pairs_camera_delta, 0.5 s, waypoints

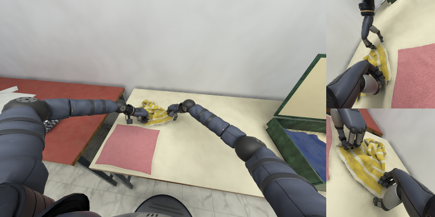R 63 59 785, -3 68 73, -56 -62 55, 39, tips 15 19 124, 21 74 125, 4 74 125, -13 75 122, -28 77 110. L -134 93 755, 0 66 75, -89 34 -30, 0, tips 16 -46 121, 22 -58 125, 4 -54 124, -13 -52 121, -28 -53 109. Base. Head 10 45. Camera 615, 0 -71 -71

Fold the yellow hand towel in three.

R: position x=-1 y=+3 z=+4 rotation rx=+0.0 ry=+0.1 rz=+0.1 grip=-8 thumb thumb_x=+1 thumb_y=+8 thumb_z=-1 index index_x=+0 index_y=-4 index_z=+0 middle middle_x=+0 middle_y=-2 middle_z=+0 ring ring_x=+0 ring_y=-3 ring_z=+0 little little_x=+0 little_y=-2 little_z=+0 | L: position x=+0 y=+2 z=+2 rotation rx=-0.1 ry=-0.1 rz=+0.1 thumb thumb_x=+1 thumb_y=-15 thumb_z=-7 index index_x=-1 index_y=+14 index_z=-5 middle middle_x=+0 middle_y=+5 middle_z=-2 ring ring_x=+0 ring_y=+0 ring_z=+0 little little_x=+0 little_y=+0 little_z=+0 | base forward=+0 left=+0 turn_left=-0.1
